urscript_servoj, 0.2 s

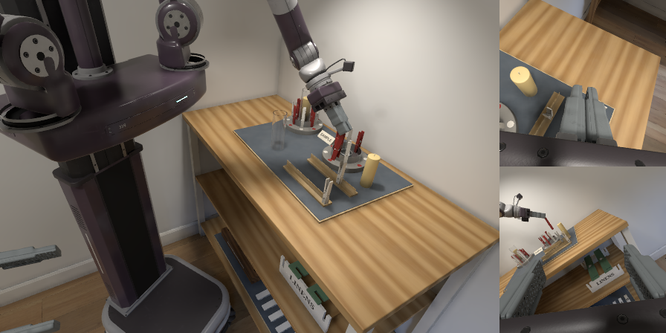R joints 79 57 45 73 -132 -89 -154, 258 -346 1019, 60 79 -7, 72 -58 -38, 94. L joints 34 -1 85 67 -82 -34 -135, 480 320 1048, 69 -20 -69, -24 -97 4, 5. Torso joints 860. Base. Camera 625 -408 1408, -42 70 -57, 85 52 2
servoj([1.3845, 0.9979, 0.7840, 1.2737, -2.3063, -1.5592, -2.6892]) # right
rq_move(0) # right
servoj([0.5877, -0.0197, 1.4865, 1.1741, -1.4327, -0.5882, -2.3626]) # left
rq_move(242) # left
set_torso([0.860])
set_base([0.000, 0.000, 0.0000])

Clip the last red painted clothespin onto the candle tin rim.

servoj([0.5730, -0.0091, 1.4508, 1.1778, -1.3674, -0.4626, -2.2720]) # left
rq_move(254) # left
set_base([0.000, 0.000, 0.0001])
